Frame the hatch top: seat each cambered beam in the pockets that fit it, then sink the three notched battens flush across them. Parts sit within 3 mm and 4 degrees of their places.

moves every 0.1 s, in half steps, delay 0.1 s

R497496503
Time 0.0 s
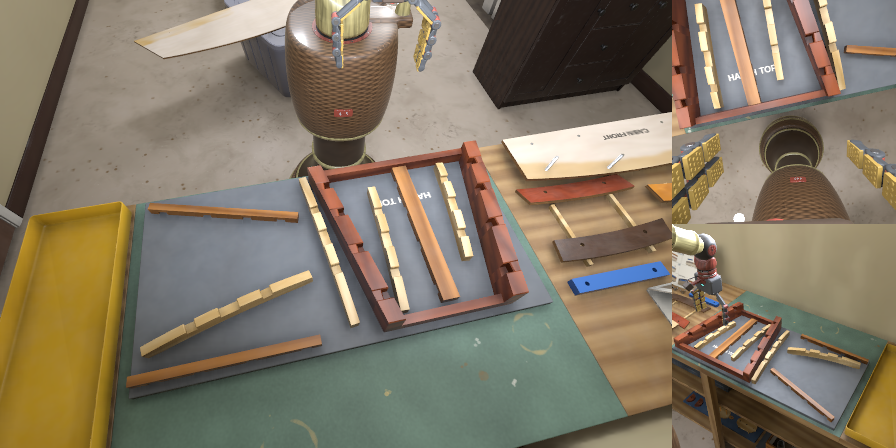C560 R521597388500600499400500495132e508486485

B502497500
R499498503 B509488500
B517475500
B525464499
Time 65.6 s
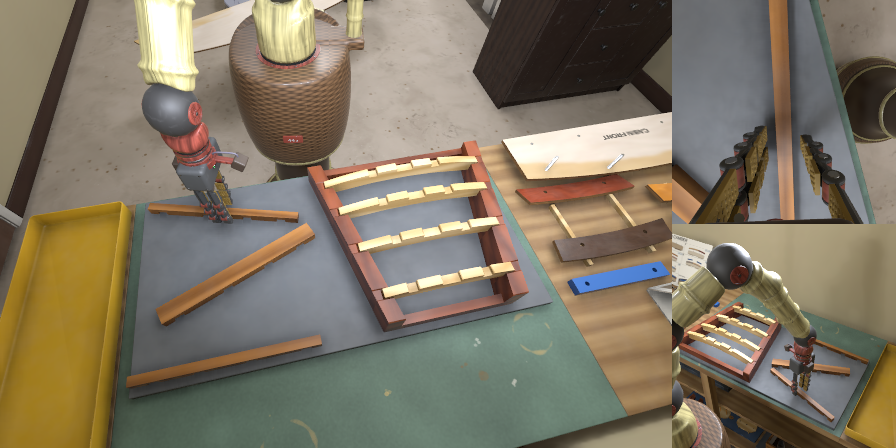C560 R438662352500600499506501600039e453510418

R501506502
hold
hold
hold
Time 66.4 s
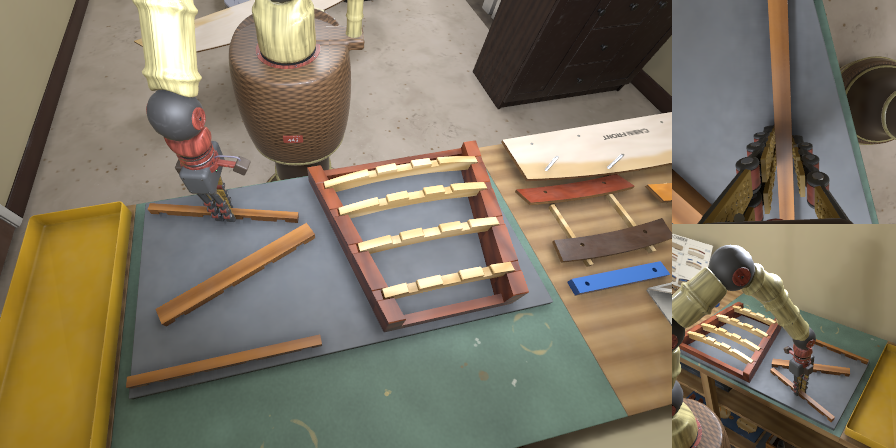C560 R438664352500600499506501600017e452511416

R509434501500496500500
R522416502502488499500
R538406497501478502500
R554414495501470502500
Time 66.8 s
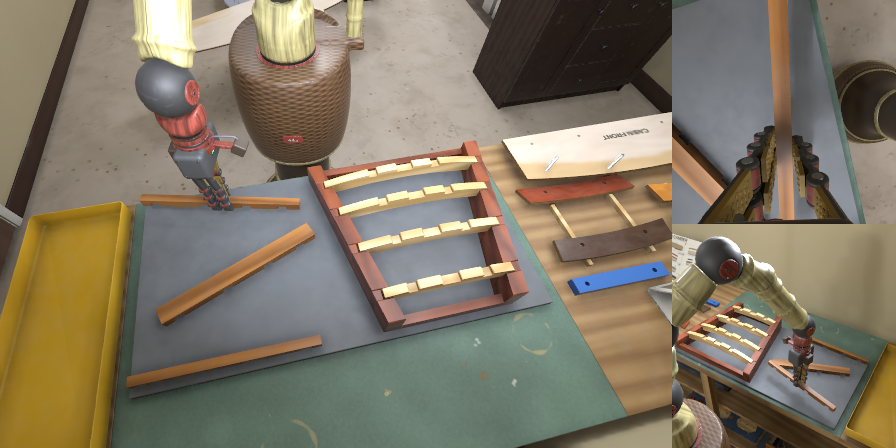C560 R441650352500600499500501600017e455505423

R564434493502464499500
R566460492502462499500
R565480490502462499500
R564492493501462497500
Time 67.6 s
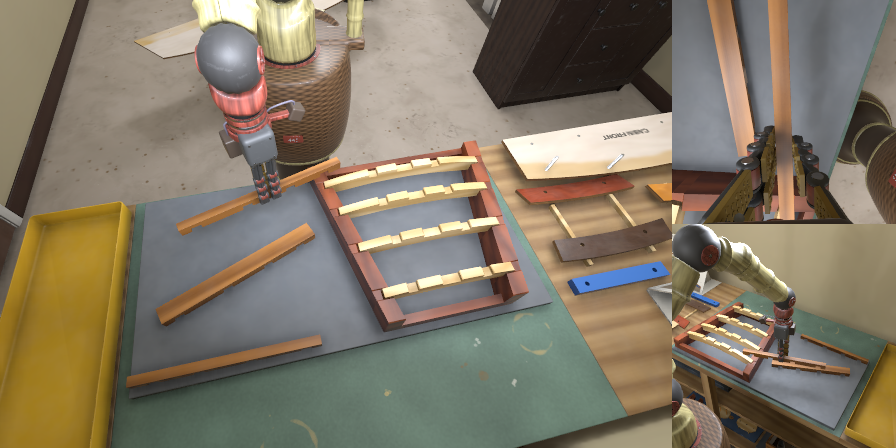C560 R471638348499600499444500583017e468500429

R564496493500462500500
R562498494500462500500
R562498492499462498500
R563496491499462498500
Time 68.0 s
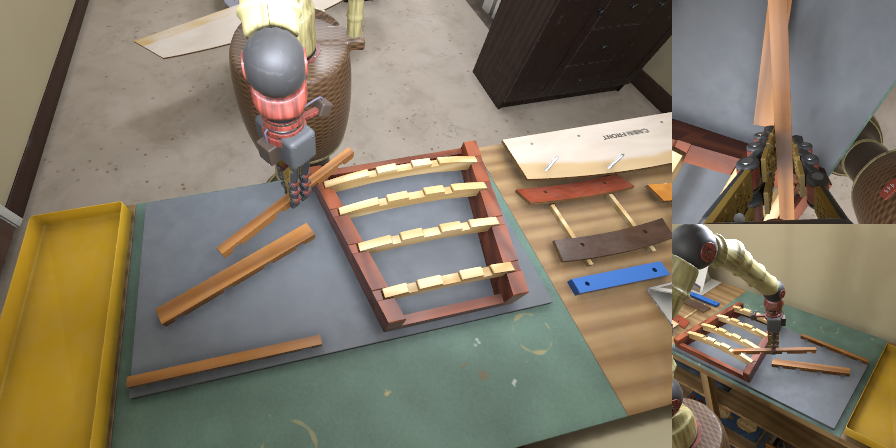C560 R485638346499600499423500564017e473501427

R563494491499462498500
R562496494500462500500
R562496494500462500500
R562496494501464497500
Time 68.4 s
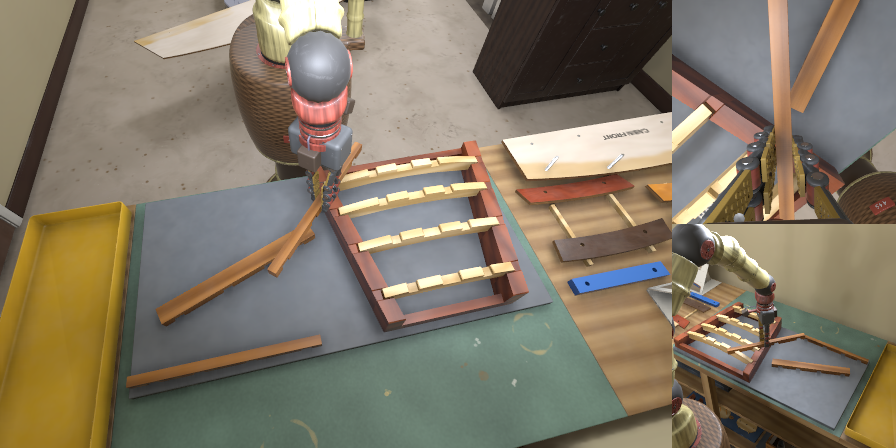C560 R497638344499600499410499543017e478502425

R562496492501464497500
R562498492499462498500
R562496494500462500500
R562496494500462500500
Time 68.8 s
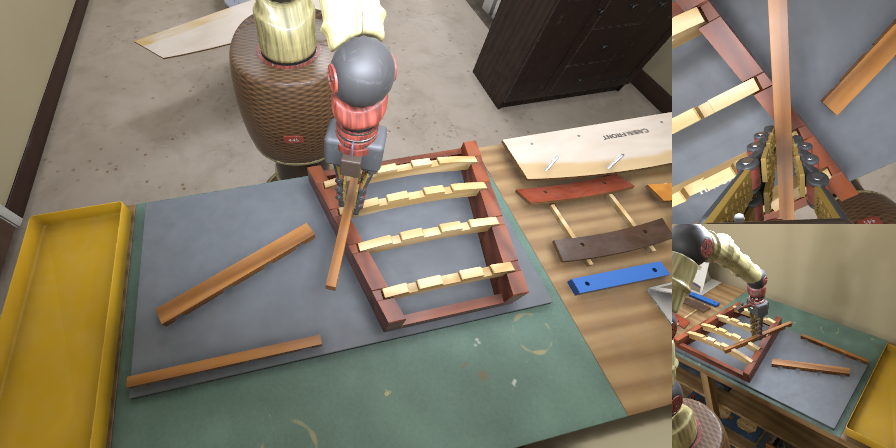C560 R511638342499600499401499516017e484504423

R564496493499462498500
R562496492499464498500
R553500493499468498500
R542504496499474498500
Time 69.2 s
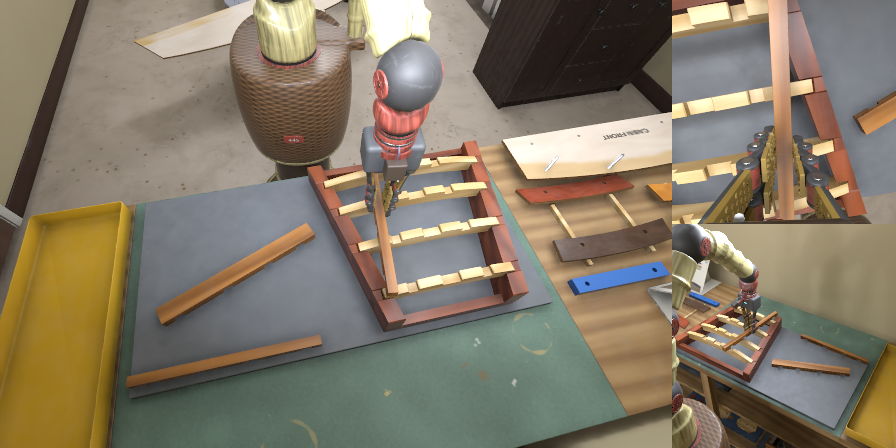C560 R525638340499600499401499488017e490506420

R523512499499484498500
R509514501500492500500
R501510502
hold
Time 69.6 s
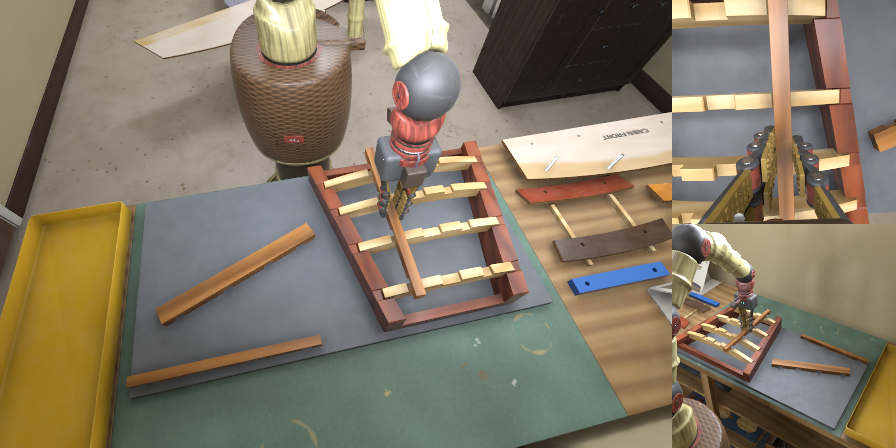C560 R530641340499600499403499478017e494509418

hold
R497496503
hold
hold
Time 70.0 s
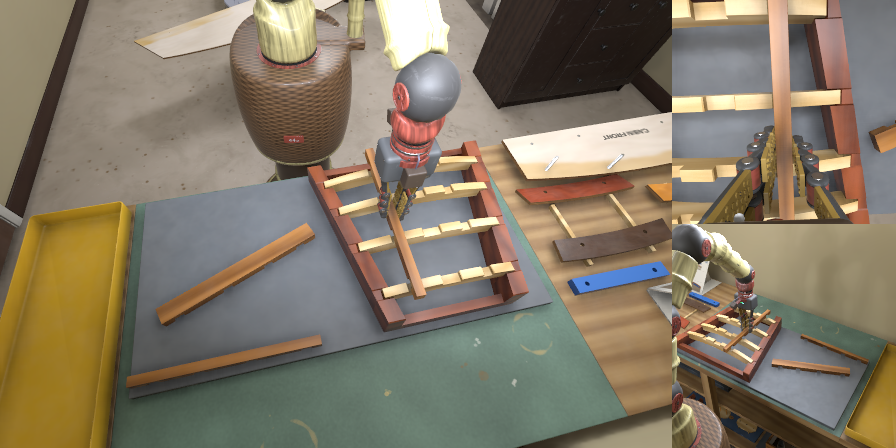C560 R530641340499600499402499478017e494509418

R496496502
R494494502
hold
R497496503
hold
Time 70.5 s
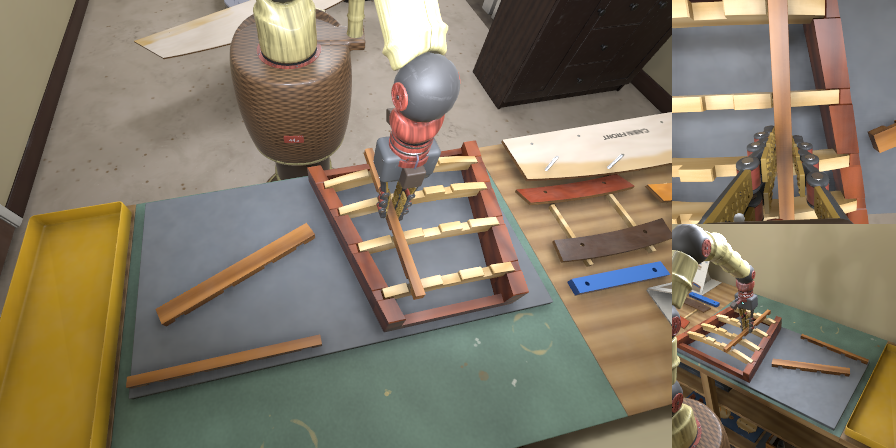C560 R530641340499600499402499478017e494509418

hold
R501498502499500498500
R503502501500500496500
R501504502
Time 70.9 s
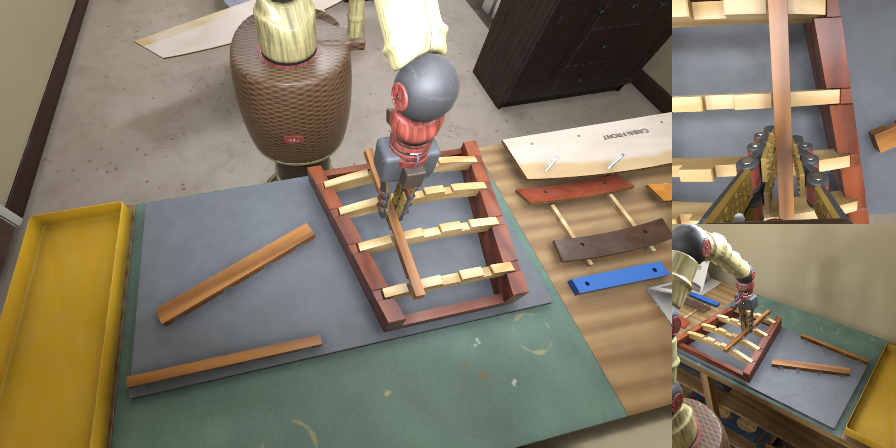C560 R530642340500600499402499478017e494509418

R500506500
R498506501
R499508503
R499506503
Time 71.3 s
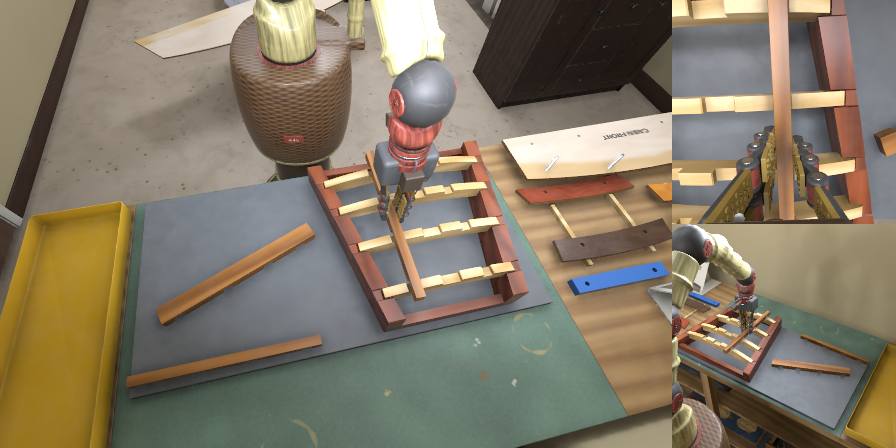C560 R531644340501600499402501478017e494510417

R499506503
R497506503
R496508502
R496508502
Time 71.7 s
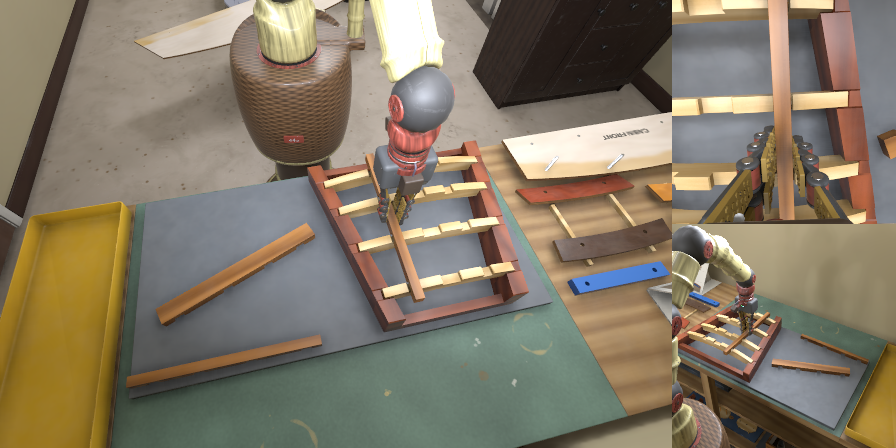C560 R531646340501600499402501478017e494511416

R499508503
R499508503
R499506503
R499504503
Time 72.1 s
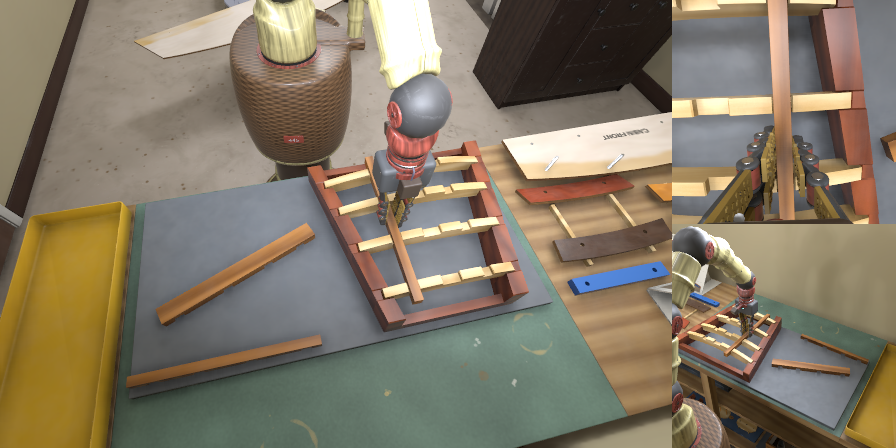C560 R531648340501600499402501478017e495512415

R499502503
hold
hold
R498496501
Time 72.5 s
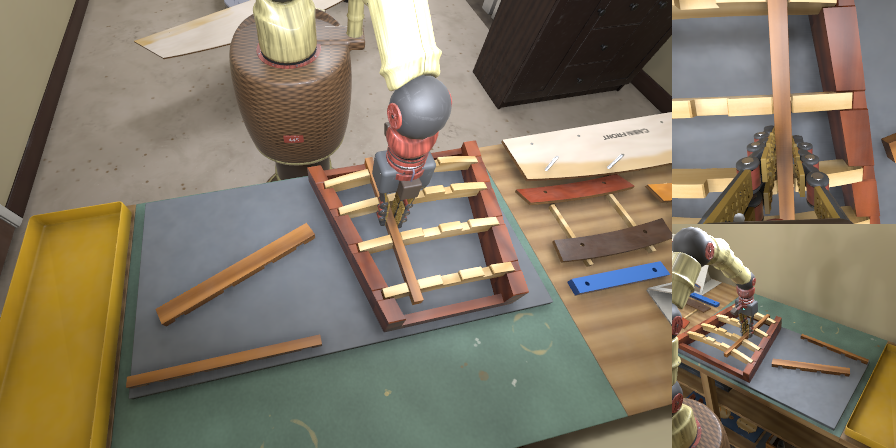C560 R531649340501600499402501478017e495513414

hold
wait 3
R497498503500500500519
hold
hold
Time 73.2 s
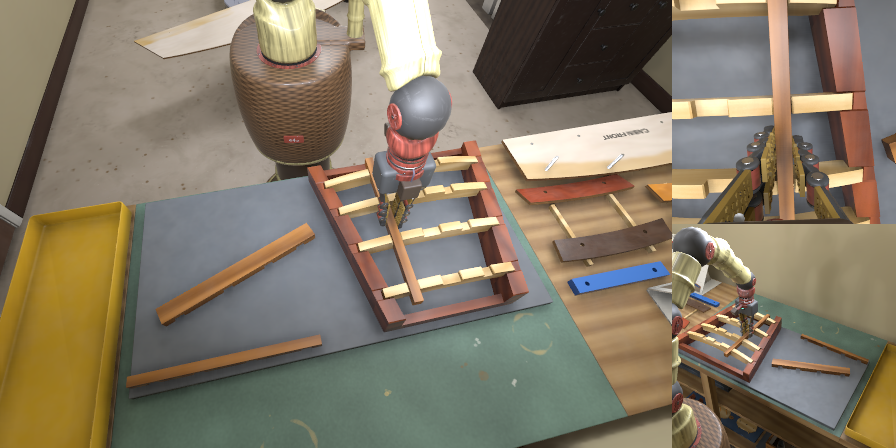C560 R531649340501600499402501478017e495512414

hold
hold
hold
hold
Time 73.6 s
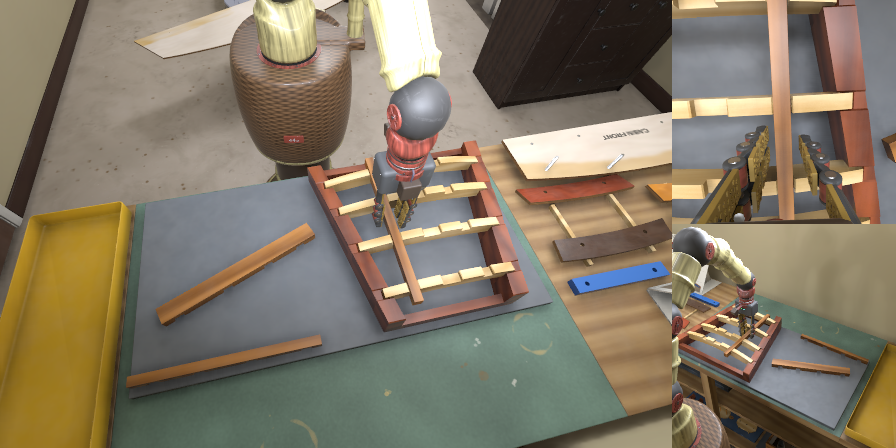C560 R531649340501600499402501478036e495513414

hold
R499488503
R499476503
R496464502500498500500
R493456499500496500500
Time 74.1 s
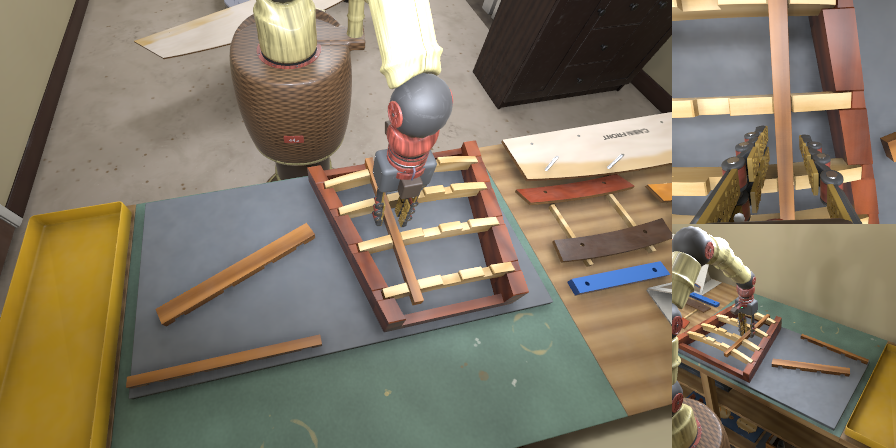C560 R531646340501600499403501478036e494511416

R480462489500490500503
R463478474500482500500
R448494458500472500500
R438498448500466500500
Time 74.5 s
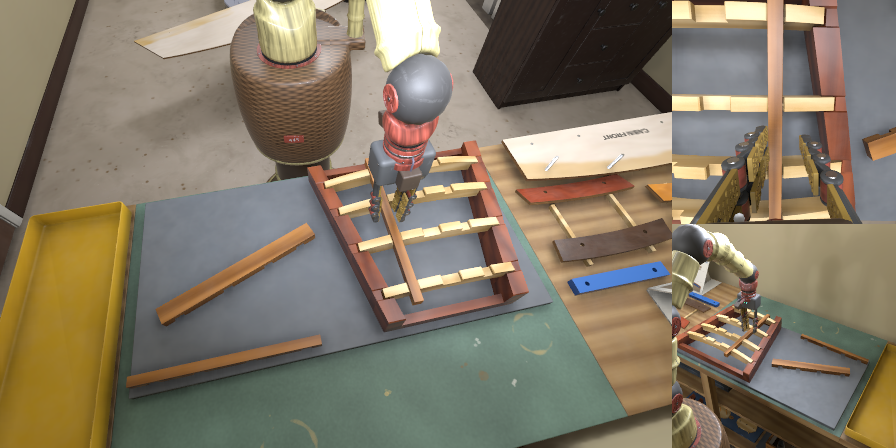C560 R527640337501600499404501470036e492509416

R434498445500464500500
R432494446499462498500
R433496447498462501500
R432496446498462501500
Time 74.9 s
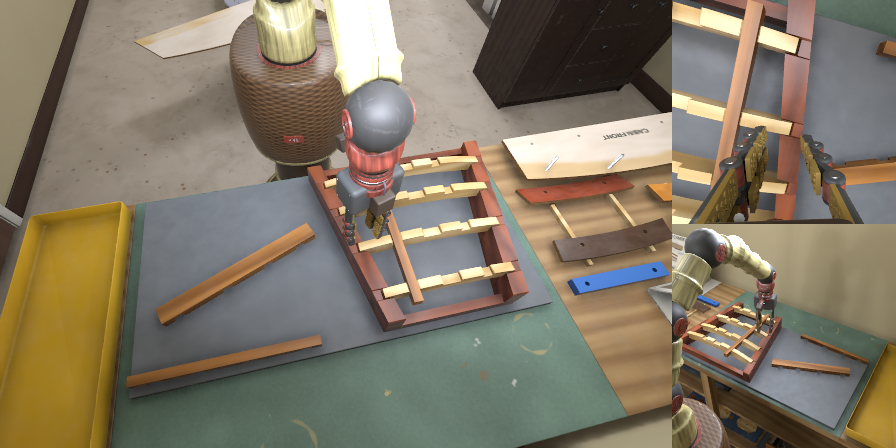C560 R513641325502600500416502446039e486513409

R432496446498462501500
R432496446498462501500
R432496446498462501500
R432498446498462501500
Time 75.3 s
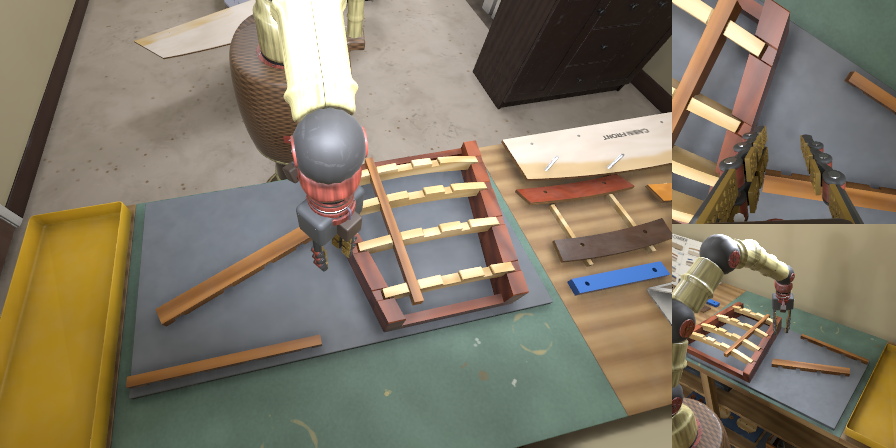C560 R499640312501600500434501425039e480517402

R432496446498464501500
R432496446498464501500
R432496446498462501500
R432496446498462501500
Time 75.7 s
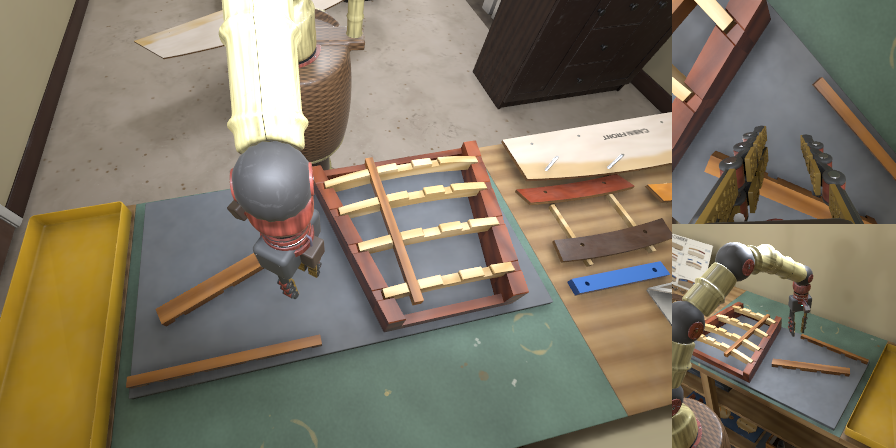C560 R485640300501600500457501410039e474523395

R432496446498462501500
R432496446498462501500
R432498446498462501500
R432498446498464501500
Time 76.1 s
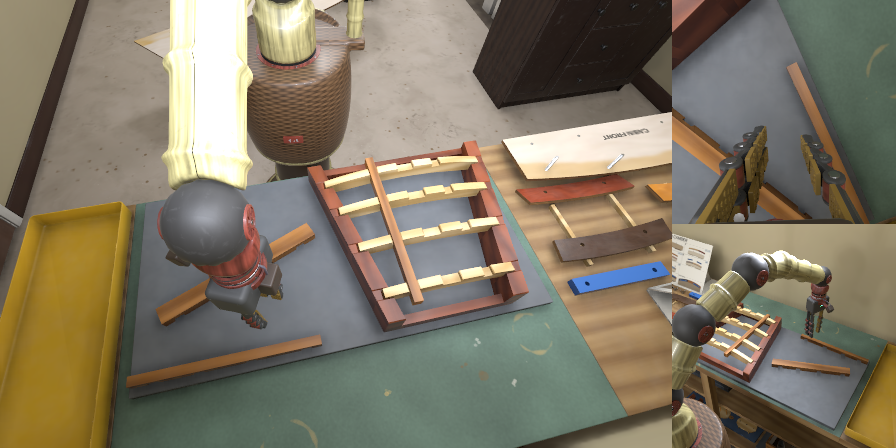C560 R471640288501600500485500401039e468531387

R433502447497464499500
R436510450497464499500
R447520459498470501500
R464524471498480501500
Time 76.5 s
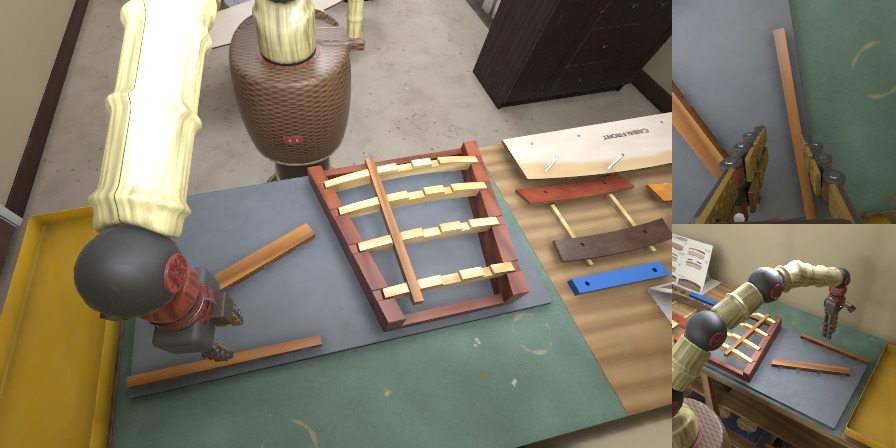C560 R455642275501600500515500401039e459547376

R481518486498490501500
R492504497496496502500
hold
hold
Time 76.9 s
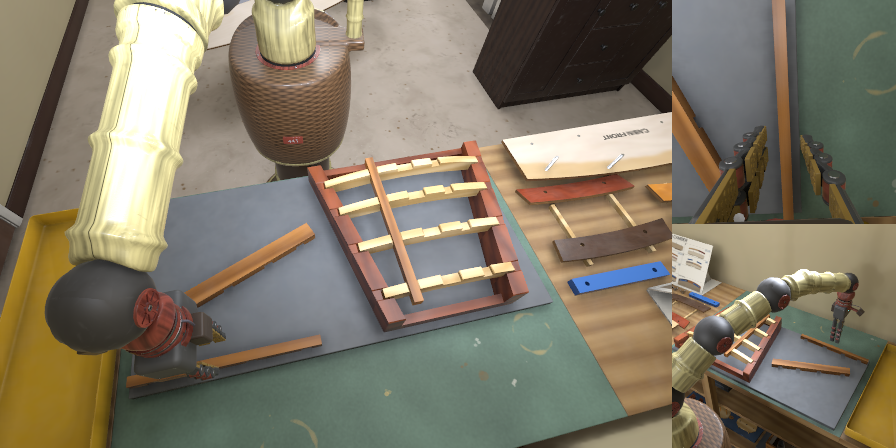C560 R451646271501600499522499402039e458550375

R502496504500500500500
R501498502
hold
R501500502
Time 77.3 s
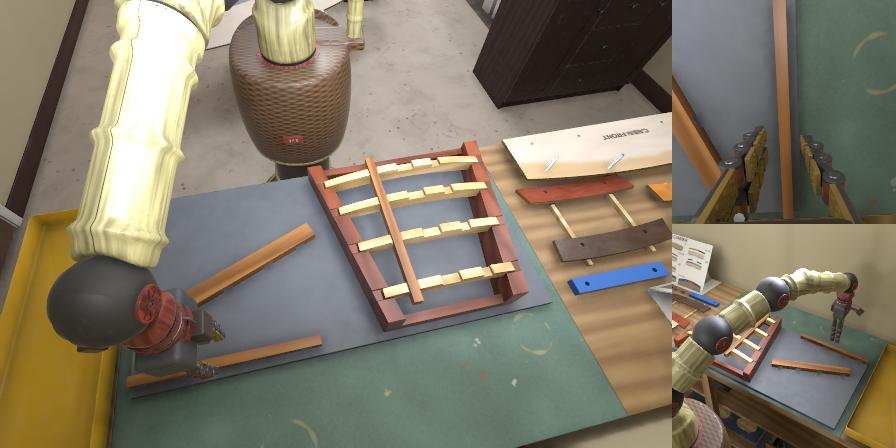C560 R451646271501600499522499402039e458550375

R502504504
R501516502
R501530502
R501542502
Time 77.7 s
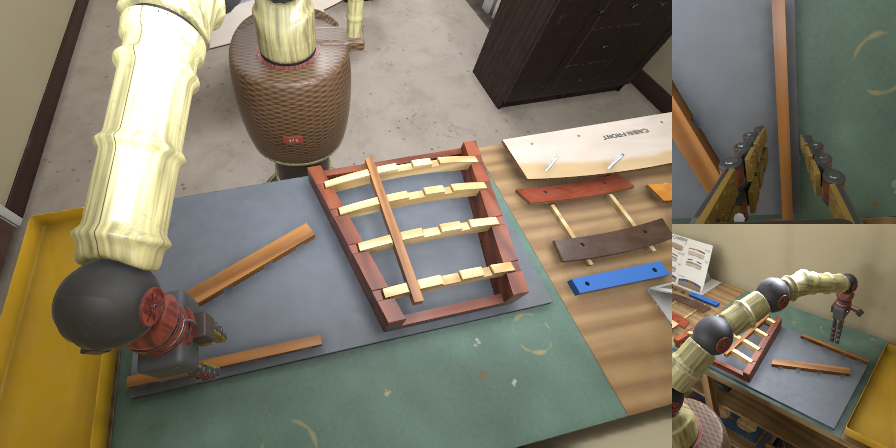C560 R452648271501600499522499402039e458551374

R499550503
R499550503
R500546504
R501532502500500500469
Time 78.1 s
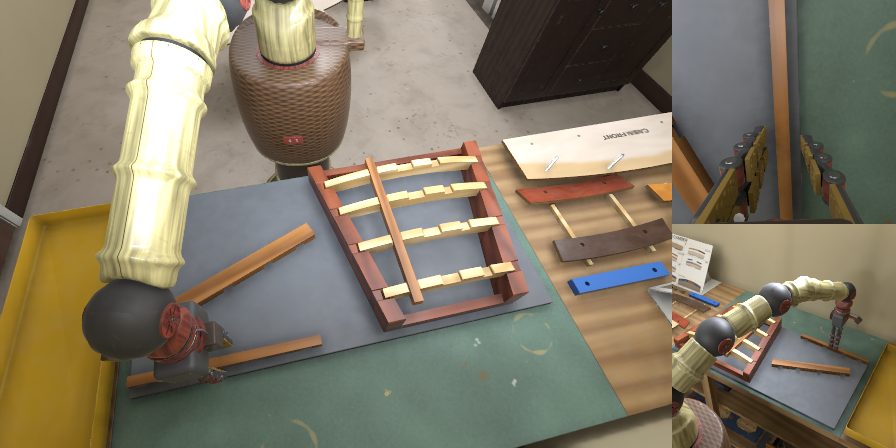C560 R452660271501600499522499402039e458558372

R502518504
R500508504
hold
hold
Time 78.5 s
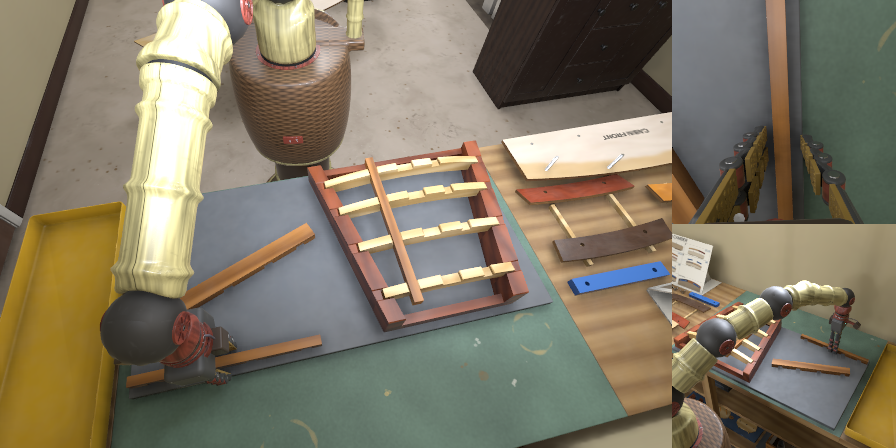C560 R452664271501600500522499402035e458559372

hold
hold
hold
hold
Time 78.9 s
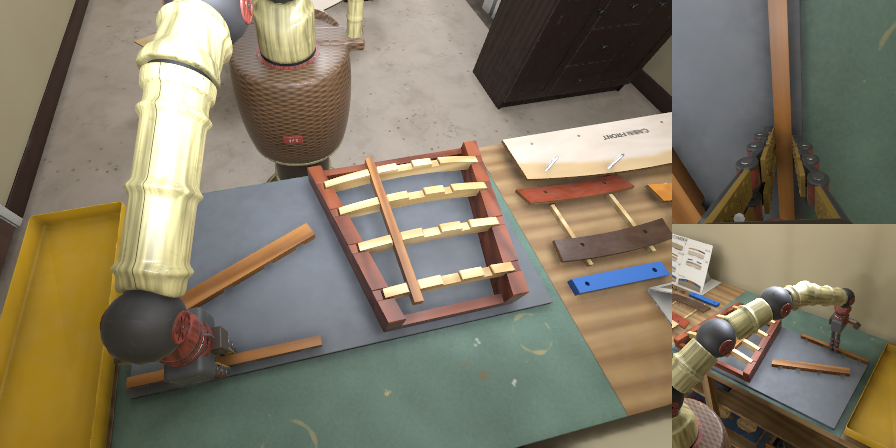C560 R452664271501600499522499402018e458560372

hold
R502496504
hold
hold
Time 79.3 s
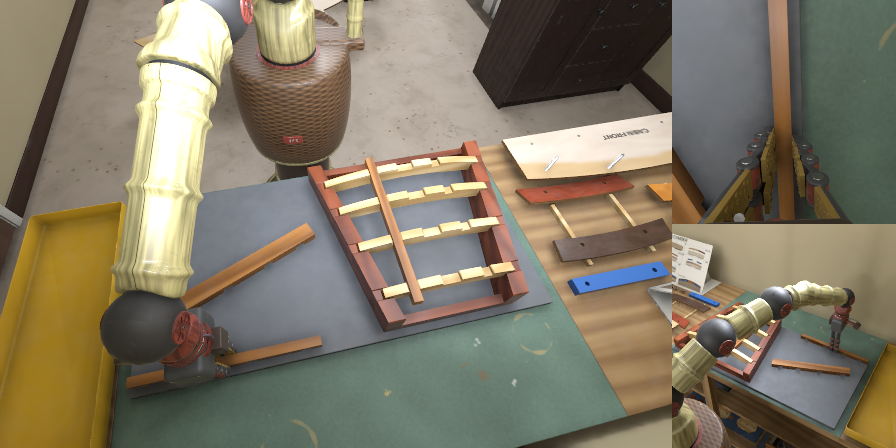C560 R452664271501600500522499402017e458560371

R502496504
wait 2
R499480503
R502460504
R506432508498502501500
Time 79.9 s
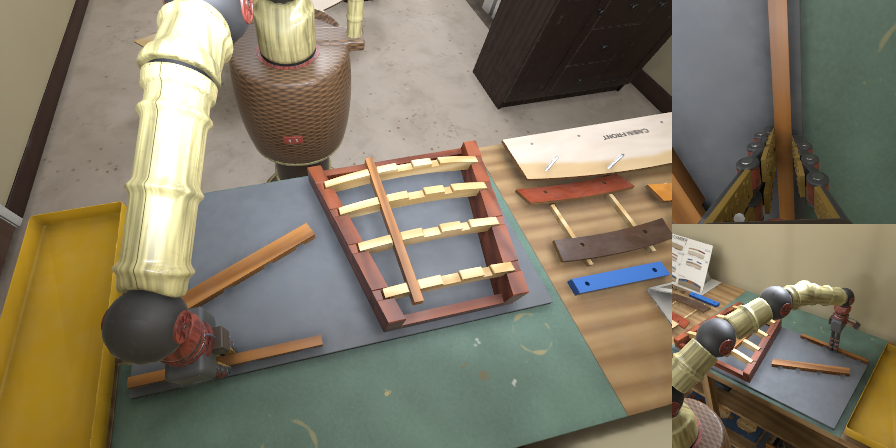C560 R452663271501600500522499402017e458559372

R516414517500506500500
R536406529500514500500
R556416542503522501500
R575436551503528501500
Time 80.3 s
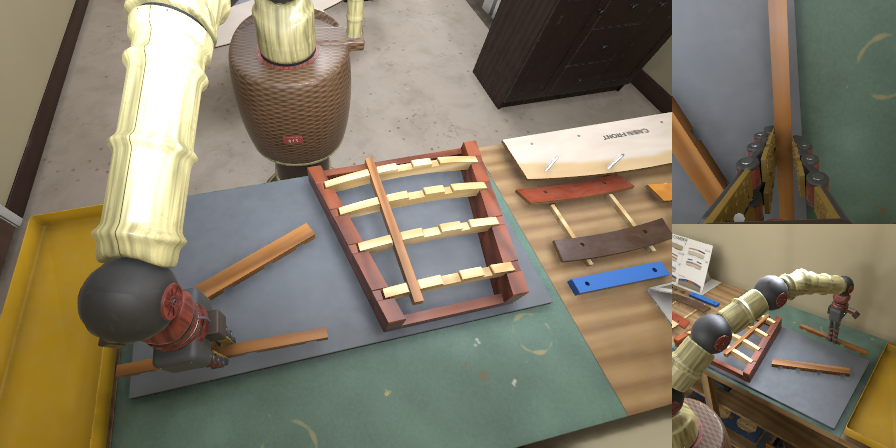C560 R457645275501600498515498401017e462542379

R586458558502532499500
R590478562502536499500
R590490562500536500500
R591496564500536500500
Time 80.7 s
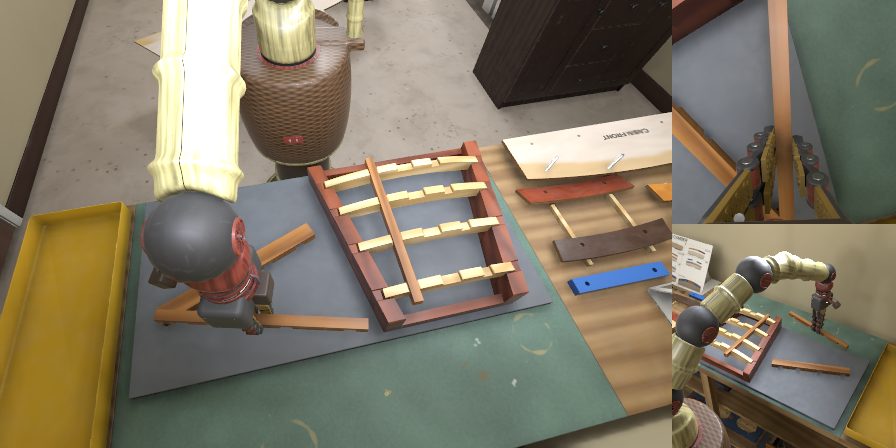C560 R473638285500600499493499400017e469532386

R591498564501536497500
R591496564501536497500
R590496562502536499500
R591496564502536499500
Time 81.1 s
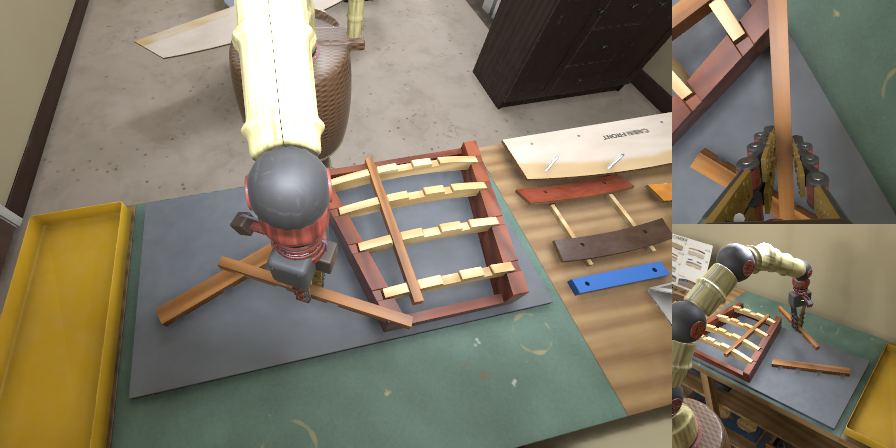C560 R496638300500600498464499407017e481522397

R590496562499536498500
R589496565499536498500
R589496565501536497500
R590496562502536499500
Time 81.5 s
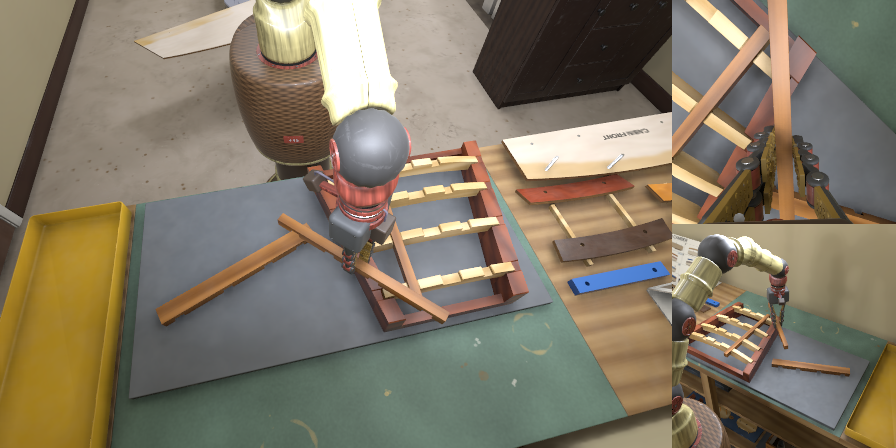C560 R516638314500600498440498420017e489517405

R590498562502536499500
R590498562501536497500
R589496563499536498500
R589494563499536498500
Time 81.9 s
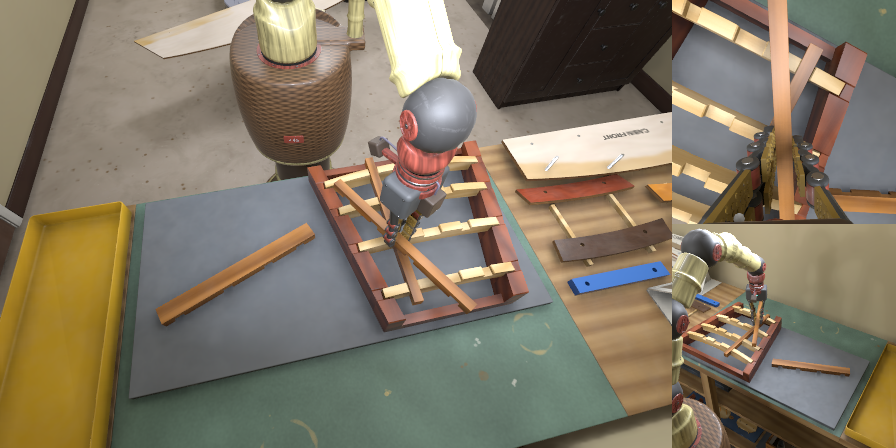C560 R536639327500600499421499439017e498514411

R590496562501536497500
R590496562501536497500
R588496561500536500500
R577500555500532500500
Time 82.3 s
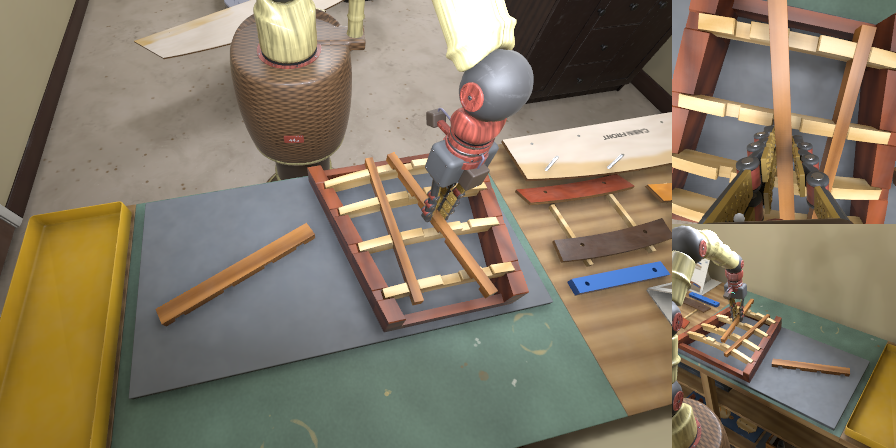C560 R553638339500600498409499459017e504514416

R561504544501526497500
R536512524501516497500
R513514510
R500510504
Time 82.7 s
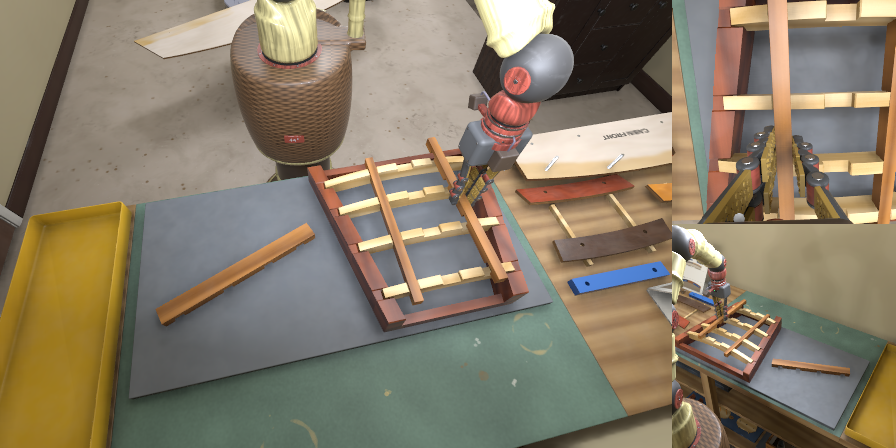C560 R567641348500600499402499478017e511515419

hold
R497496503
hold
hold
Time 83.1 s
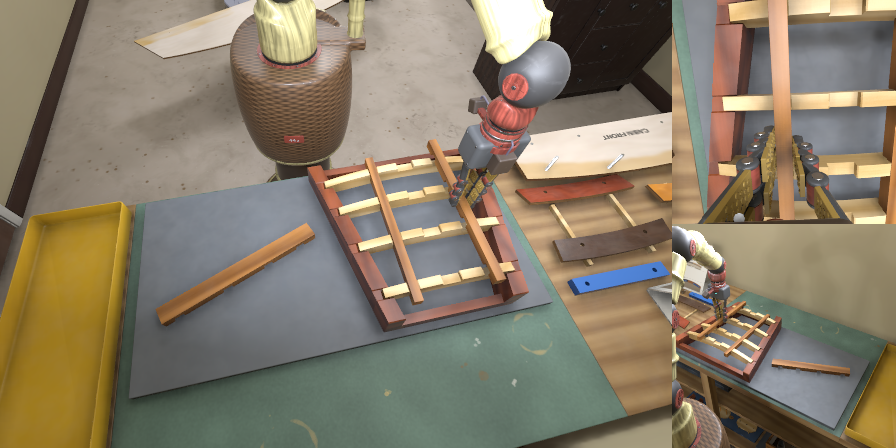C560 R567642348500600499403500478017e511515419

hold
R496496502
R496496500
hold
hold
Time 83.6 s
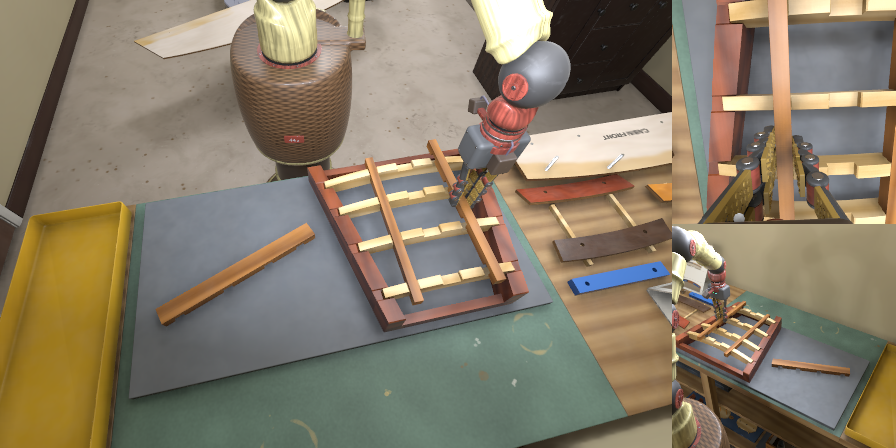C560 R567642348500600499403500478017e511515419

hold
R497498503
R500502504498500501500
R500506504499500503500
R499508503
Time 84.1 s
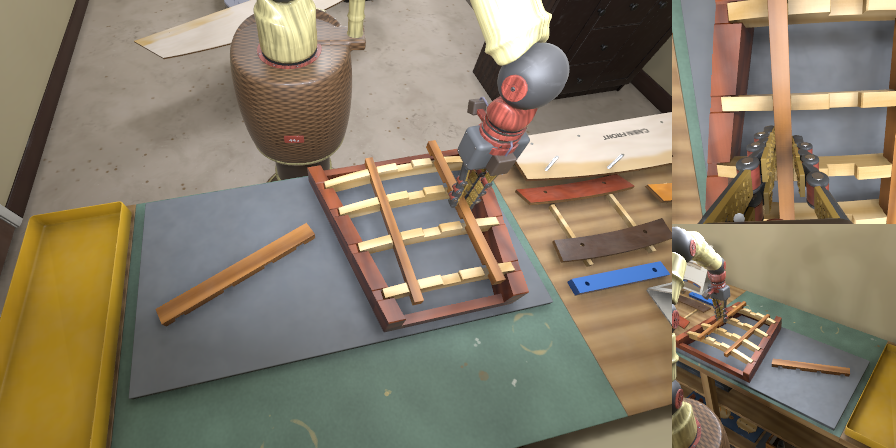C560 R567643348500600498403499478017e512516419

R498508501
R498506501
R499504503
R499506503
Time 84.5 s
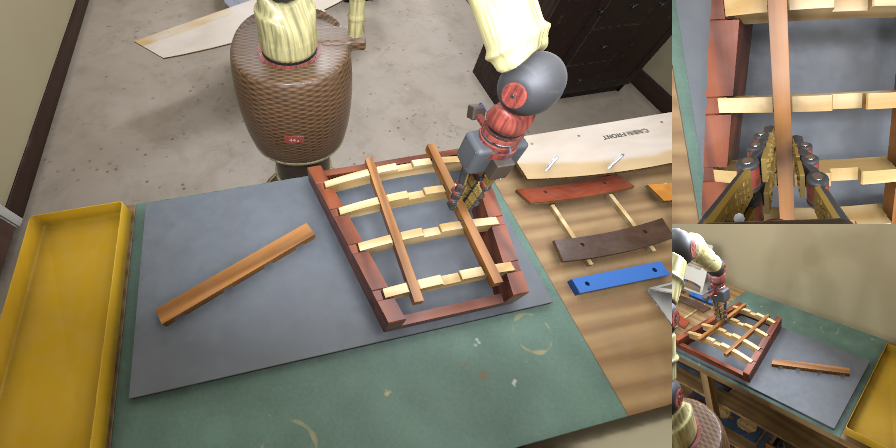C560 R567646348499600499403499478017e513517418

R497508503
R496508502
R497508503
R498508501
